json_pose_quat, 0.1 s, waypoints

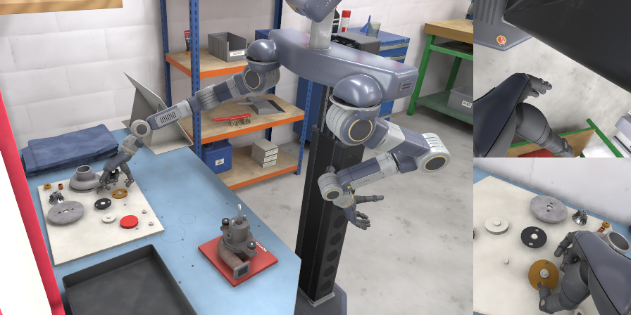R 574 -387 37, 6 31 -95, 99 -11 3, 35, tips 15 12 115, 15 81 113, 6 43 74, -10 40 66, -22 39 59. L -147 184 60, -91 39 -14, -2 29 96, 96, tips 15 12 123, 21 -106 124, 4 -106 125, -13 -107 122, -28 -104 102. Base. Camera 825 841 869, -46 -73 -50, -86 51 3
{"right": {"position": [0.574, -0.387, 0.037], "rotation": [0.097, -0.734, -0.659, -0.128], "gripper": 0.035, "thumb": [0.015, 0.012, 0.115], "index": [0.015, 0.081, 0.113], "middle": [0.006, 0.043, 0.074], "ring": [-0.010, 0.040, 0.066], "little": [-0.022, 0.039, 0.059]}, "left": {"position": [-0.147, 0.184, 0.060], "rotation": [0.429, 0.331, -0.678, -0.497], "gripper": 0.096, "thumb": [0.015, 0.012, 0.123], "index": [0.021, -0.106, 0.124], "middle": [0.004, -0.106, 0.125], "ring": [-0.013, -0.107, 0.122], "little": [-0.028, -0.104, 0.102]}, "base": [0.000, 0.000, 0.000]}

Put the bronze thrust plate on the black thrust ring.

{"right": {"position": [0.573, -0.389, 0.034], "rotation": [0.132, -0.741, -0.637, -0.170], "gripper": 0.037, "thumb": [0.015, 0.012, 0.111], "index": [0.015, 0.082, 0.112], "middle": [0.006, 0.043, 0.073], "ring": [-0.010, 0.040, 0.067], "little": [-0.021, 0.039, 0.059]}, "left": {"position": [-0.148, 0.184, 0.060], "rotation": [0.426, 0.331, -0.680, -0.497]}}
